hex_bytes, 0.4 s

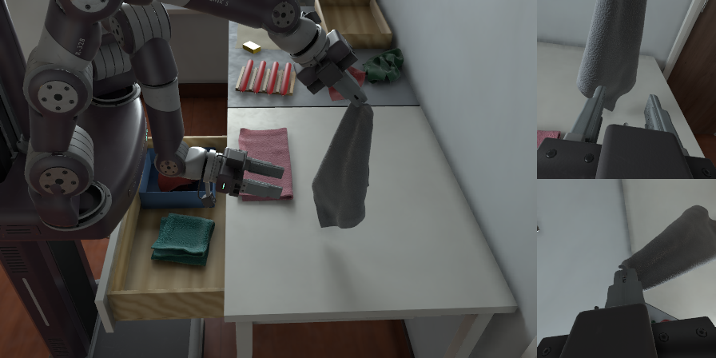R 171 489 761, 68 73 7, -72 69 -7, 3. L 33 713 771, 97 21 -8, -8 0 -100, 51. Base. Camera 1015, 1 67 74, 100 -2 0

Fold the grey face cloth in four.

7F3804801800800800FF88057EF804800800800758800800800
